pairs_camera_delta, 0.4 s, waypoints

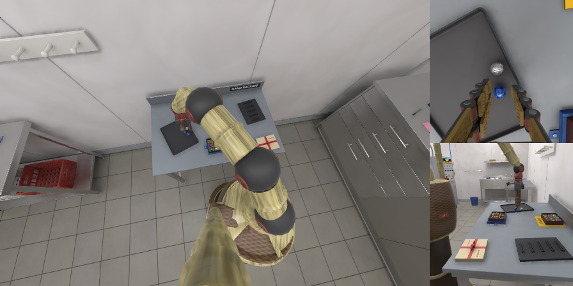R -201 -97 1046, 0 37 93, 99 -11 4, 33. Base. Camera 998, 0 -36 -93

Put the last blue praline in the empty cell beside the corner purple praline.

position x=-3 y=+6 z=-3 rotation rx=+0.1 ry=-0.1 rz=+0.0 | base forward=+0 left=+0 turn_left=+0.0
